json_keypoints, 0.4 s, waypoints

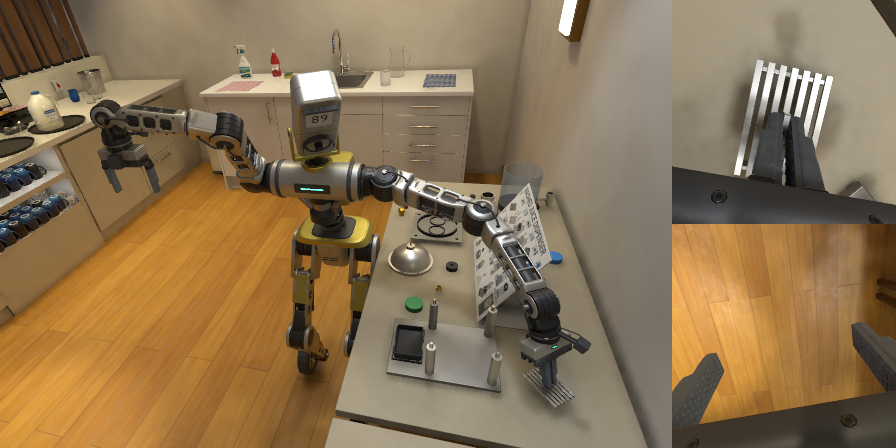R 345 -429 461, 0 0 -100, -10 100 0, 110. L 451 680 54, 26 22 -94, 62 -78 -1, 5. Base. Camera 1139 395 941, -80 -25 -55, -25 96 -8
{"right": {"points": [345.4, -428.5, 581.3, 351.7, -493.4, 461.4, 339.2, -364.0, 461.2]}, "left": {"points": [419.4, 654.2, 166.5, 458.7, 670.5, 53.6, 443.2, 690.1, 53.8]}, "base": [0.0, 0.0, 0.000]}

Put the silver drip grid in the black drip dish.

{"right": {"points": [345.2, -428.7, 581.2, 351.5, -493.6, 461.3, 339.0, -364.2, 461.2]}, "left": {"points": [397.3, 632.8, 268.2, 437.7, 645.1, 155.4, 427.5, 662.3, 155.4]}}
